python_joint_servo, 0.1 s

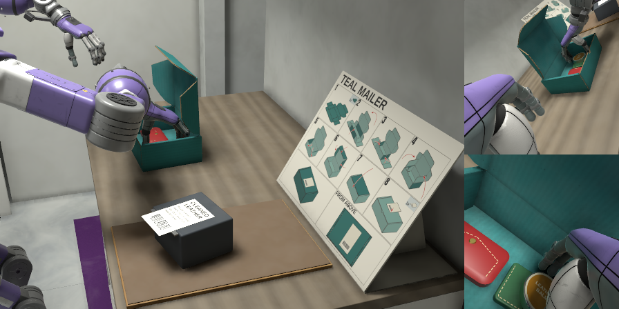R joints 97 44 -85 121 32 -83 83, 504 -111 29, 1 0 -100, 100 -8 1, 70, tips 15 4 124, 22 89 125, 4 89 125, -13 90 122. L joints 62 98 -38 117 130 -44 -52, 427 299 163, 12 -17 -98, -56 80 -21, 69, tips 15 -5 125, 21 -89 126, 4 -89 125, -12 -90 121. Torso joints 376. Base. Camera 30 -1315 633, 44 78 -44, 87 -49 0
right.servo_j([1.684, 0.775, -1.490, 2.106, 0.553, -1.442, 1.457])
right.gripper.move(0.070)
right.move_thumb(0.015, 0.004, 0.124)
right.move_index(0.022, 0.089, 0.125)
right.move_middle(0.004, 0.089, 0.125)
right.move_ring(-0.013, 0.090, 0.122)
left.servo_j([1.076, 1.710, -0.655, 2.037, 2.270, -0.767, -0.899])
left.gripper.move(0.069)
left.move_thumb(0.015, -0.005, 0.125)
left.move_index(0.021, -0.089, 0.126)
left.move_middle(0.004, -0.089, 0.125)
left.move_ring(-0.012, -0.090, 0.121)
torso.move(0.376)
base.move(0.000, 0.000, 0.000)

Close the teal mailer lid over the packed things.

right.servo_j([1.749, 0.790, -1.429, 2.165, 0.658, -1.516, 1.417])
right.move_ring(-0.012, 0.090, 0.122)
left.move_middle(0.004, -0.088, 0.125)
